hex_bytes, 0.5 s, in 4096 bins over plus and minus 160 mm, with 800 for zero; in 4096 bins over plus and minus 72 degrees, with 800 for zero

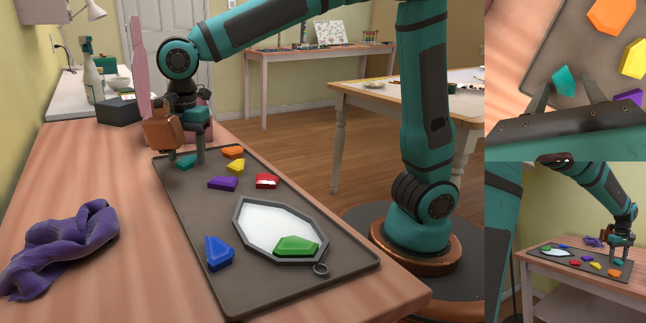R -135 301 710, 0 100 0, 95 0 -31, 63. Camera 326, -1 40 91, 100 1 0

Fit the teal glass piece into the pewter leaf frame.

8027FC7D87FC802800B06
